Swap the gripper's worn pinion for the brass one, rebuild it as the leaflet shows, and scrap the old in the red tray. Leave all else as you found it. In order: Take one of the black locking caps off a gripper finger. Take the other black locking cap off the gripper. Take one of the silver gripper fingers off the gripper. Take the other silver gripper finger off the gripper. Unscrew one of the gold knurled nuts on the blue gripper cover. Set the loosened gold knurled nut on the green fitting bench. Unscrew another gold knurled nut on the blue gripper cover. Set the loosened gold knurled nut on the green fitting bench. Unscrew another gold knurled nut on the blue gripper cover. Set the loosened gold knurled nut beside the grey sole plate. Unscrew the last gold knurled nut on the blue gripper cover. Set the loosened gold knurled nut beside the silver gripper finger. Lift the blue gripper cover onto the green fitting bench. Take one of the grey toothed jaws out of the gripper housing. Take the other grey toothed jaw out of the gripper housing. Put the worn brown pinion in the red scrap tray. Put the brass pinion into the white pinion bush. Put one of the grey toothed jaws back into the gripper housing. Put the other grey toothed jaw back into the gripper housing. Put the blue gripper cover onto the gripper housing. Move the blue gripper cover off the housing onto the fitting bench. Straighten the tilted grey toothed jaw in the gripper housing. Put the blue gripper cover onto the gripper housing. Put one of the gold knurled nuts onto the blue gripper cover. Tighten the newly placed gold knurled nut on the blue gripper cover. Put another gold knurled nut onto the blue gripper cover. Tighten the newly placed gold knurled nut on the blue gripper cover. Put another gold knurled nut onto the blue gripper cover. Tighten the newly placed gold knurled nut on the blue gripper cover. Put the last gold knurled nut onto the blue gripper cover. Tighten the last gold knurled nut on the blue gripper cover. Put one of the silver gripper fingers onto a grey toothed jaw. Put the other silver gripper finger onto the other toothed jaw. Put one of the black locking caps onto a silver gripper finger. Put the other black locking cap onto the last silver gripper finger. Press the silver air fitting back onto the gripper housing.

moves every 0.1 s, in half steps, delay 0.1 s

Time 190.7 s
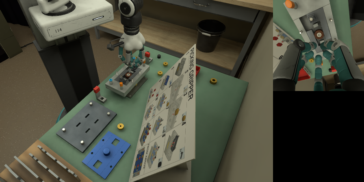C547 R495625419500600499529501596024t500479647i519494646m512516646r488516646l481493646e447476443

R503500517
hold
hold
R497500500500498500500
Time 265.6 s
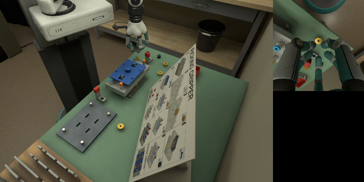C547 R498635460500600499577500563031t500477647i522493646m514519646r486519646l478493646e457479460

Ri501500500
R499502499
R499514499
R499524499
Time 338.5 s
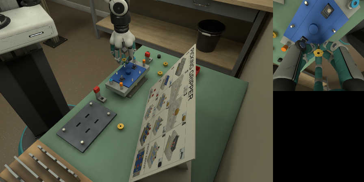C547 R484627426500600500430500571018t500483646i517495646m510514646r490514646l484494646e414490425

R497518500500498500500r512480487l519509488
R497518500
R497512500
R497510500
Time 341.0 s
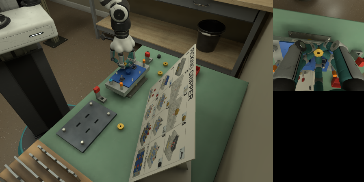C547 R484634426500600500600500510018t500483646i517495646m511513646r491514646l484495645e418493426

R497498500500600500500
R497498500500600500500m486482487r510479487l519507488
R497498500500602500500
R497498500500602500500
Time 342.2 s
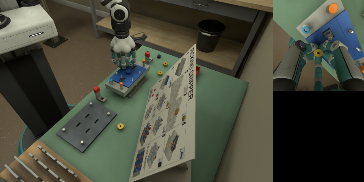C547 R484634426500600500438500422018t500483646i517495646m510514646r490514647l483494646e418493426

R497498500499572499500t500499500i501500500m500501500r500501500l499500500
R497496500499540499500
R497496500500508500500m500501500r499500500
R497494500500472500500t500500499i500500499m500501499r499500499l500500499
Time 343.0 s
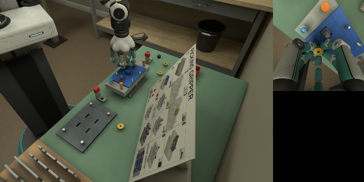C547 R484632426500600500443500418027t500478646i521493645m512517646r487517646l479493645e417493426

R500498500500400500500l500500501
R500498500500400500500
R497498500500398500500
R496496502500398500500
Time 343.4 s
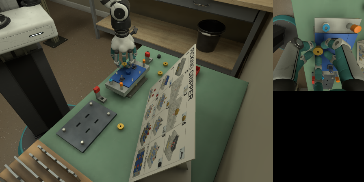C547 R484632426500600500517500401030t500476646i522493646m513519647r486519646l478493646e417493426

R497498500500400500500l499500500
R497498500500400500500
R497498500500398500500
R497498500501398499500
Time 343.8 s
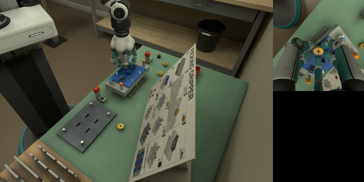C547 R484632426500600500582500442030t500476646i522493646m513519647r486519646l478493646e417493426

R497498500500400500500
R497498500500400500500
R499498501500398500500
R497498500500398500500
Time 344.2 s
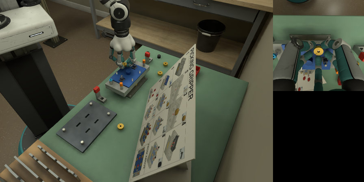C547 R484632426500600500599500516030t500476646i522493646m513519647r486519646l477493646e417492426

R497498500500400500500
R497498500500400500500
R497498500500398500500
R497498500500398500500
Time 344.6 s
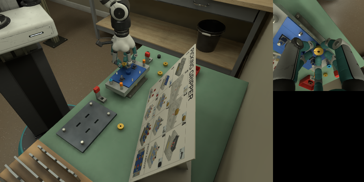C547 R484632426500600500559500581030t500476646i522493646m513519647r486518646l477493646e417493426

R497498500500400500500
R497500500500400500500
R497502500501398499500
R497502500501402499500t500501500i499500500m499498500r501499500l501500500
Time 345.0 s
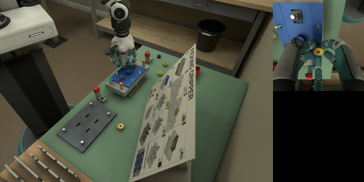C547 R484632426499600500485500599030t500476646i522493646m513519647r486518646l479492646e417493426

R499502501500412500500t500505500i496501500m497496500r503497500l502502501
R499502501499428499500m497495500
R497500500499460499500t500505500i496502500m497495499r503496500l504502500
R497498500500488500500t500505500i496502500m500499499r503496500l505502500
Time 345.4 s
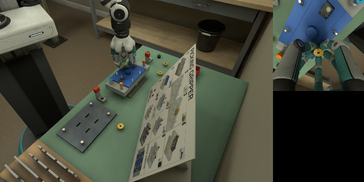C547 R484633426500600500431500572023t500480647i519493646m511516647r488516646l481494647e418493426

Rt500499500i496502500r501498500l505502500
Rt500503498i497501498m497495498r502497498l503501498
Rt500508495i489503493m491488493r507490493l510503493
Rt500513493i484505490m488484490r510486490l515505490
R497498500t500512494i485505491m489486491
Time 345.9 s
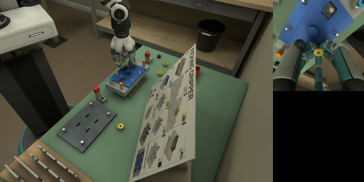C547 R484633426500600500430500571022t500481647i518494647m511515647r489515647l482494647e418493426

Ri486505492
hold
Rl515504492
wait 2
R496498502500530500500
R496498502500562500500
R497498500500582500500i486505492m488487490r511487491l516504491
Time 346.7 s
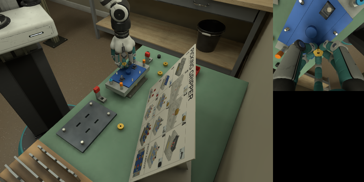C547 R484633426500600500432500573019t500482646i516495646m511514646r489514646l483495646e418493426

R497498500500594500500t500514493i483506490m487485489r512485489l519505489
R497496500500600500500t500515492i481507488m485483487r514483487l521506487
R497496500500602500500m485483486
R497498500499602499500l521505487
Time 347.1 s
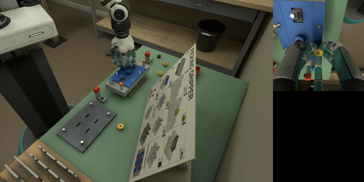C547 R484633426500600500491500600019t500482646i516494645m510513646r490514646l483495646e418493426

R497496500499600499500
R497496500500600500500
R497496500500602500500
R497496500500602500500
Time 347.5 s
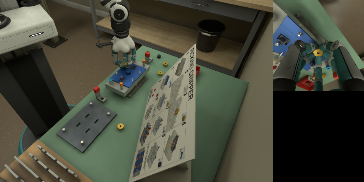C547 R484633426500600500571500571018t500483646i516495645m510513646r490514646l483495646e418493426

R497496500500600500500
R497496500500602500500
R497496500500602500500
R497496500500600500500m484484486
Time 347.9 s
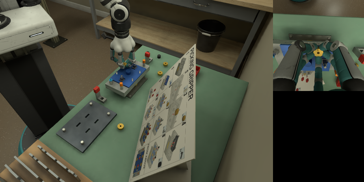C547 R484634426500600500600500500018t500483646i516495645m510513646r490514646l483495646e418493426

R497496500500600500500
R494496500500602500500
R494496500500602500500
R496496502500602500500
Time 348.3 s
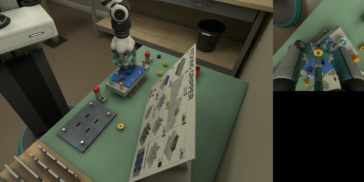C547 R484634426500600500571500430019t500483646i516495645m510514646r490514646l483495646e418493426

R496496502500600500500
R496496502500600500500
R496496502500602500500
R496496502500602500500
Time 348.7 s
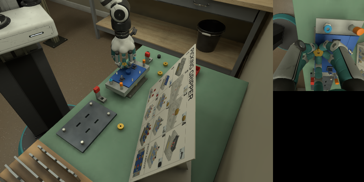C547 R484634426500600500501500400019t500483646i516495645m510514646r490514646l483495646e418493426

R496496502500600500500
R496496502500598500500t500511494i486505492m488487490r510486491l517503491
R496496502500588500500t500504498i495502497m496495497r504495497l506501497
R496496502500572500500t500499500i501500500m500501500r500501500l499500500
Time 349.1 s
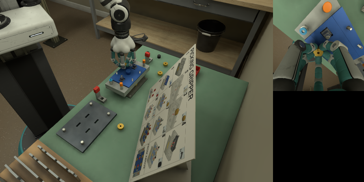C547 R484634426500600500431500428019t500482646i516495645m510514646r490514646l483495646e418493425

R496496502500540500500
R496494502500508500500m500501500r499501500l499500500
R497492500499472499500t500500499i500500499
R497492500499440499500t500498499i502500499m501502499r498502499l497499499
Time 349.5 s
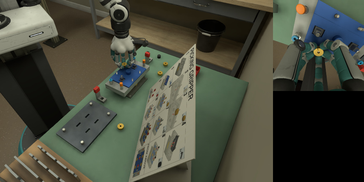C547 R484633426500600501411500454022t500480647i518494646m512516647r489516646l481495646e417493425

R497492500500418500500t500497499
R499494501500406500500r499502500l498499500
R499496501500400500500t500499500
R497498500500398500500i501499501m501502501r499501501l499499501
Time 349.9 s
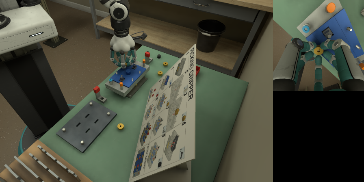C547 R484632426500600500451500413027t500478646i520494645m512517646r488517646l479494645e417492426

R497498500500400500500t500500501
R497498500500400500500t500499501i502499501m501501500r499501500
R497498500500398500500
R497498500500398500500l499500500
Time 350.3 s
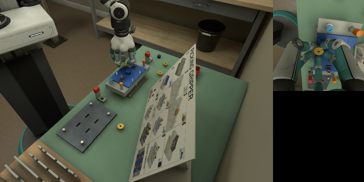C547 R484632426500600500517500401029t500477646i521493646m513519647r487518646l479493646e417492426

R497498500500400500500
R497498500500400500500
R497498500500400500500
R497498500500398500500
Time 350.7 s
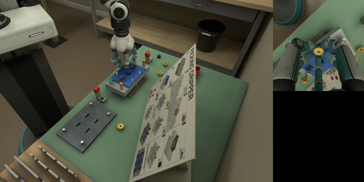C547 R484632426500600500587500450030t500477647i522492647m513519646r486519646l478493646e417492426

R497498500500398500500
R497498500500400500500
R497498500500400500500
R497498500500398500500
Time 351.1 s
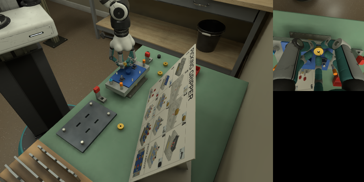C547 R484632426500600500597500526030t500477647i522492647m513519646r486519646l478493646e417492426

R499498501500398500500
R499498501500400500500
R497498500500400500500
R497498500500400500500
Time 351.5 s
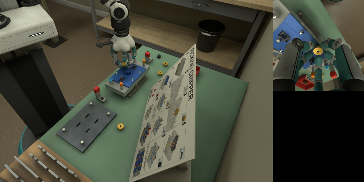C547 R484632426500600500550500586030t500477647i522492647m513519646r486519646l478493646e417492426

R497500500500400500500
R497502500500398500500
R497504500501400499500t500502500i499501500m500499500r500499500l501500500
R497502500501412499500t500505500i495502500m498496500r502497500l503501501
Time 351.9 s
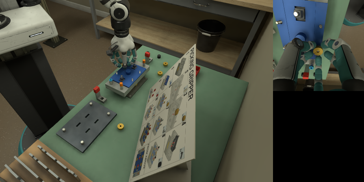C547 R484633426500600500475500597030t500477647i522492647m513519646r486519646l479493646e417493426

R497500500500430500500t500505500
R499498499499460499500t500505500i495502500m497497500r503497500l504501500
Rt500500499i495502500m497496500r503496500l505502500
R496498502500498500500i499500499l503501499
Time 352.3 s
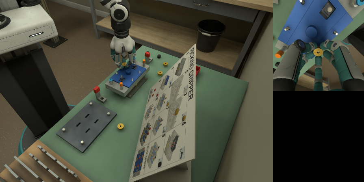C547 R484633426500600500431500573024t500480647i519494647m512516646r488517646l481494647e417493426

Rt500504498i495501498m498497498r502497498l504502498
Rt500512495i487504492m493491493r507491493l512504492
R497500500500506500500t500517492i479507487m489485488r511485488l520507487
R497498500500530500500t500518491i477507486m487483487r512483488l522508486
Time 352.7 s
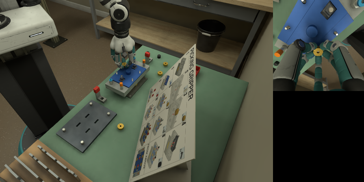C547 R484633426500600500429500571020t500481646i517494647m510514646r489515646l482494647e417493426

R497498500500558500500r511483488
R497498500500582500500t500516491i479505487l521507487
R496496502500596500500
R496498502500600500500
